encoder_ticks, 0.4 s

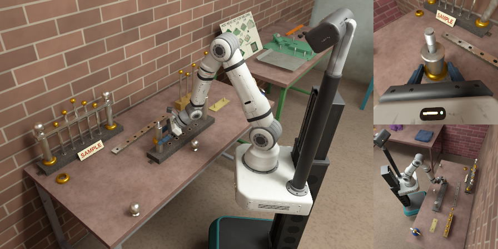R joints 27 28 137 127 39 16, 541 -119 902, 73 19 -65, 25 -97 0, 61. Torso joints 492. Base. Camera 307 1081 1864, 7 -81 -58, -100 -9 1
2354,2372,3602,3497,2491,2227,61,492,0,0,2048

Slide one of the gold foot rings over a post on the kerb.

2355,2474,3591,3575,2550,2123,51,492,0,0,2048
